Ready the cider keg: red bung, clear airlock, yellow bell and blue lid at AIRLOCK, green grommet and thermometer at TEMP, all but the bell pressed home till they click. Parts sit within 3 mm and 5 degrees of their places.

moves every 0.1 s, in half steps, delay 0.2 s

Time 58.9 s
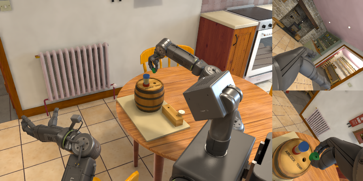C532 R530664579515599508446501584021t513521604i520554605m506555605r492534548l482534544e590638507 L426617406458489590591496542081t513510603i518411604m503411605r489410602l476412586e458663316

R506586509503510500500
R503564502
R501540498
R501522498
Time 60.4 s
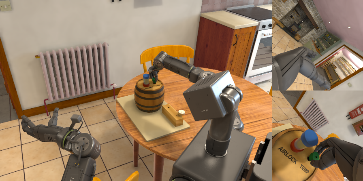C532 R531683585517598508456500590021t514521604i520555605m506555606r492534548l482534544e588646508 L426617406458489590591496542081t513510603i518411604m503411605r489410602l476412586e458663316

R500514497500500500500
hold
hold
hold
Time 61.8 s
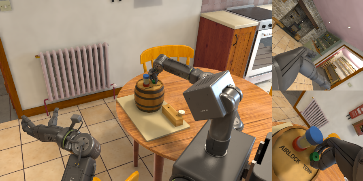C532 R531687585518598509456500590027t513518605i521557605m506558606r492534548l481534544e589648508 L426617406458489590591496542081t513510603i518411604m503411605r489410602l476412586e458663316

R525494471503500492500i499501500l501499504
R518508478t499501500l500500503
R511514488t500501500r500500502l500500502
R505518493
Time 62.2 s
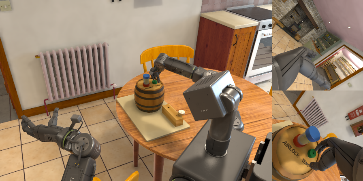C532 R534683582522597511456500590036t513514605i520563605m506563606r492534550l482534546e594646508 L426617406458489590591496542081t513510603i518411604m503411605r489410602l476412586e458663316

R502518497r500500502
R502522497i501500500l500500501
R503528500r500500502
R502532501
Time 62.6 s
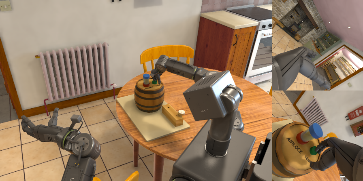C532 R535685580522597512455499590035t513515605i519563605m506563606r492534553l482533549e596646508 L426617406458489590591496542081t513510603i518411604m503411605r489410602l476412586e458663316

R503534500
R503534502r500500501l501499501
R503534502
Rm500499500
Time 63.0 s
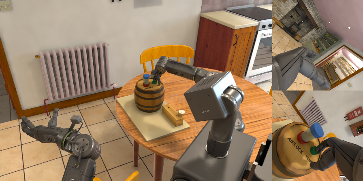C532 R535686580521597514456497590035t513515605i518564604m505563606r492534555l482533549e596647508 L426616405458489590591496542081t513510603i518411604m503411605r489410602l476412586e458663316

Ri503499502
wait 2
R505524503i504499502
R505512503t500497500i505502502m500504500
R506488502t500492500i506509501m500509500
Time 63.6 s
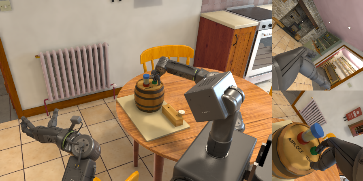C532 R535686580521597515456496590035t513515605i518563605m505563605r492534555l482532550e596647508 L426616405458489590591496542081t513510603i518411604m503411605r489410602l476412586e458663316

R509466494493498495500t500486500i507517500m500514500
R526460470496488495500i506519499
R548460436501478496500i504518498
R570476408503468495500i497503499
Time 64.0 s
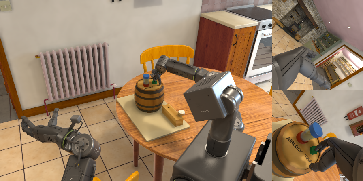C532 R536684580522597513456499590047t513509605i521566606m505570606r492534555l482532550e596647508 L426617406458489590591496542081t513510603i518411604m503411605r489410602l476412586e457664316

R584496392505460493500i495497500
R586520389505456493500
R585538391505454493500i498497500
R584552392505454493500
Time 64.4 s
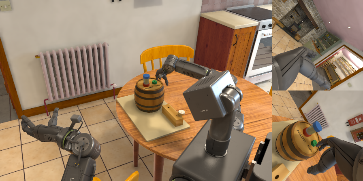C532 R544680568523596518443498582065t513501605i522580605m505577605r492534556l482532550e613648505 L426616406458489590591497542081t513510603i518411604m503411605r489410602l476412586e458663316

R581558393505454493500e619542422
R578562396505456493500e608542417
R573564404502460494500e593542417
R557568423501468496500
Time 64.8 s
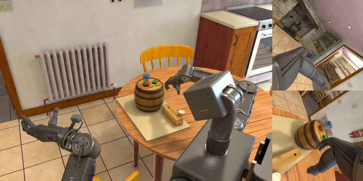C532 R558687552521594527424498565063t513501605i520577605m505577605r492534556l482532550e635654494 L426616406458489590591497542081t513510603i518411604m503411605r489410602l476412586e458663316

R539570445500476497500
R522562469
R510546485
R505528493
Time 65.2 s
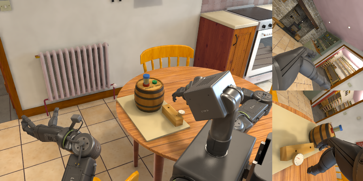C532 R567698539518593533413499549063t513501605i520577605m505577605r492534556l482532550e648659483 L426616406458489590591497542081t513510603i518411604m503411605r489410602l476412586e458663316

R502514497
hold
hold
R501500498
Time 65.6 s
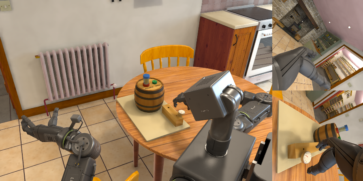C532 R569704538517593533411500546063t513501605i520577605m505577605r492534556l482532550e649660481 L426617406458489590591496542081t513510603i518411604m503411605r489410602l476412586e458663316

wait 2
R501510498t500505500i500494500m500495500
R501520498
R503534500i500494500m500495500
R503542500501500498500t500504500i500496500m500496500
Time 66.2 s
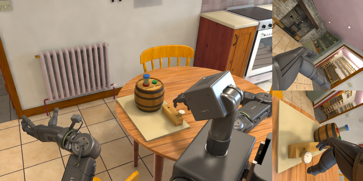C532 R569704538517593533411500547062t513502605i520576605m505576605r492534556l482532550e649660481 L426617406458489590591496542081t513510603i518411604m503411605r489410602l476412586e458663316

R503542500t500501500i500499500m500499500
R501536498t500506500i500497500m500497499r500500499l500500499
R500524497t500501500i500499500m500499500r499500500
Rt500503500i500498500m500498500
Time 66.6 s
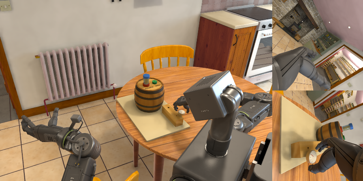C532 R569711538518593533411500547051t513507605i520570605m505571605r492534556l482532550e649659481 L426617406458489590591496542081t513510603i518411604m503411605r489410602l476412586e458663316

Rt500501500i500501500m500500501
R501500498t500502500i500497500m500497500
Rt500505500i500495500m500495500
Rm500495500
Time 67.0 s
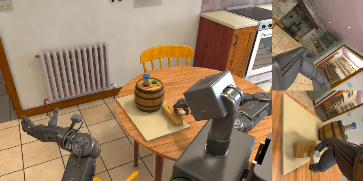C532 R569714538518593533411500546046t513510605i520569605m505569606r491534555l482532550e648659482 L426617406458489590591496542081t513510603i518411604m503411605r489410602l476412586e458663316

Rt500504500i500495500m500495500
Rt500504500i500495500m500495500
Rt500504500i500495500m500494500
Rt500501500i499500500m500499500
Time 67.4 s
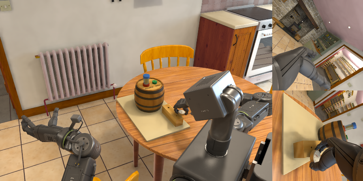C532 R569714538518593533411500546037t513514605i520563605m505563606r491534555l482532550e648659482 L426617406458489590591496542081t513510603i518411604m503411605r489410602l476412586e458663316

Rt500507499i499498500m500498499
Rt501513498i499496499m500496498r501500498l500501498
Rt501517497i500493499m500493498l501500498
Rt501515497m500493498r500500497
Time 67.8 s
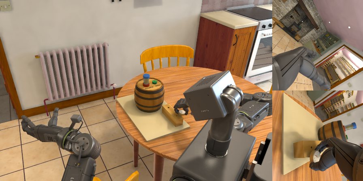C532 R569714538518593533411500546035t513514605i520562605m505562606r491534555l482532550e648659482 L426617406458489590591496542081t513510603i518411604m503411605r489410602l476412586e458663316

Rt501516497i499491499m500491498l501500498
Rr500500498
Ri499491498r500500498l500500498
Rr500500498l500500498
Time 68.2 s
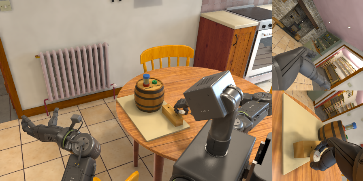C532 R569714538518593533411500546033t513516605i520562606m505562605r492534552l483533547e648659482 L426617406458489590591496542081t513510603i518411604m503411605r489410602l476412586e458663316

hold
Rr500500498l500501498
R501494498
R501484498
R501466498r500501499l500501499
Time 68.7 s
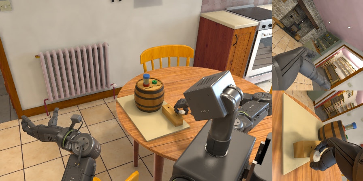C532 R569714538518593533411500546033t513515605i520561605m505561606r492533550l482533545e648659482 L426617406458489590591496542081t513510603i518411604m503411605r489410602l476412586e458663316

R501444498e503506495
R501428498
R500418500
R493412507500504500500r500501499l500501499
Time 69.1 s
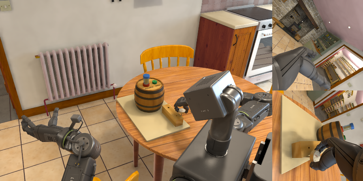C532 R569710538518593533411501546033t513515605i520561605m505561606r492534548l482534543e649659481 L426617406458489590591497542081t513510603i518411604m503411605r489410602l476412586e458664316

R479406522500510500500
R463400542500520500500
R446400562499528502500
R437400575500534503500r499501499
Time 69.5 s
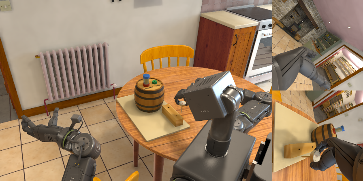C532 R568696539518593533412500548033t513515605i520561605m505561606r492535548l482535543e648659482 L426616406458489590591497542081t513510603i518411604m503411605r489410602l476412586e457664316

R431400581502536501500
R428400584502538501500
R427402586502540501500
R424414591502540501500e365442556
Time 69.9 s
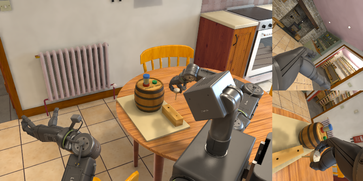C532 R559681550523593528422500562033t513515605i520561605m505561606r491536547l482536542e635654494 L426617406458489590591496542081t513510603i518411604m503411605r489410602l476412586e457664316

R417430596502540501500e356436545
R414450601502540501500e346428531
R414468604503538500500e335434518
R425486596504532501500e344452505
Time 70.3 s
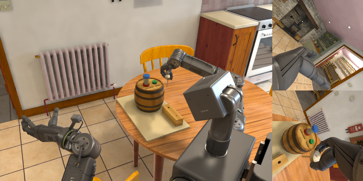C532 R547667565528594522437501578033t513515605i520561605m505561606r491536547l482536542e614645504 L426617406458489590591496542081t513510603i518411604m503411605r489410602l476412586e457664316

R439506579504524501500
R459522554504516501500
R479530529
R494528513
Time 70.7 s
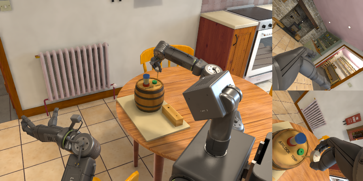C532 R534664580531594515453502588033t513515605i520561605m505561606r491536547l482536542e589636506 L425617406458489590591496542081t513510603i518411604m503411605r489410602l476412586e458663316

hold
R502508501
R501502498
Rt502516496
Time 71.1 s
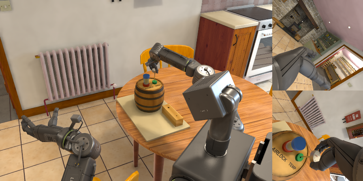C532 R531668584532594515456500590033t513515605i520561605m505561606r491536547l482536542e583638506 L426617406458489590591497542081t513510603i518411604m503411605r489410602l476412586e458663316

hold
hold
hold
R501500498502500497500
